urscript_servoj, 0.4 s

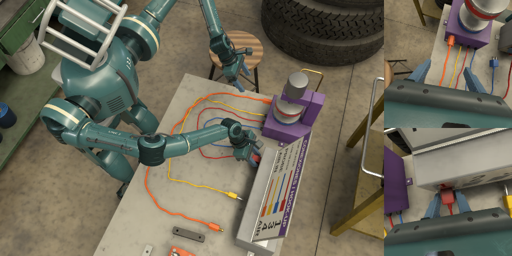R joints 94 -7 -118 56 -102 53 -112, 631 70 61, 53 6 -84, 12 -99 0, 36. L joints -27 124 14 126 70 -44 75, 461 333 149, 53 7 -84, 14 -99 0, 80. Torso joints 348. Base. Camera 716 -506 1260, -27 42 -86, 88 47 -4
servoj([1.6405, -0.1189, -2.0528, 0.9816, -1.7816, 0.9175, -1.9605]) # right
rq_move(172) # right
servoj([-0.4748, 2.1588, 0.2432, 2.1956, 1.2178, -0.7749, 1.3053]) # left
rq_move(70) # left
set_torso([0.348])
set_base([0.000, 0.000, 0.0000])

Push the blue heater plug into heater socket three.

servoj([1.6544, -0.1106, -2.0508, 1.0067, -1.7819, 0.9251, -1.9482]) # right
rq_move(148) # right
servoj([-0.4747, 2.1585, 0.2430, 2.1962, 1.2170, -0.7752, 1.3059]) # left
